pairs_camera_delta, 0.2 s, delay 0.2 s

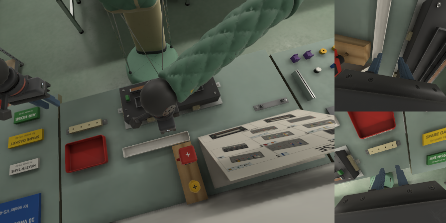R -404 -26 568, 8 34 94, -98 22 1, 30. L -2 38 581, 8 34 94, -24 -91 35, 44. Camera 665, -8 -34 -94

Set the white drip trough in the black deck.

R: position x=+0 y=-1 z=+0 | L: position x=-14 y=+21 z=+5 rotation rx=-0.2 ry=+0.0 rz=+0.0 grip=+10
